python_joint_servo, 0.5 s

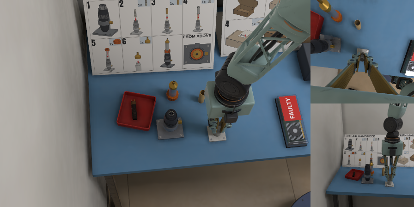R joints 35 42 126 0 13 -125, 533 -351 63, 0 0 -100, -100 0 0, 14. Torso joints 148. Camera 792 142 1362, -5 -41 -91, -99 10 1
arm.servo_j([0.609, 0.729, 2.191, 0.002, 0.225, -2.181])
arm.gripper.move(0.014)
torso.move(0.148)

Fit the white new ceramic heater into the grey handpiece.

arm.servo_j([0.608, 0.630, 2.177, 0.001, 0.338, -2.178])
arm.gripper.move(0.000)
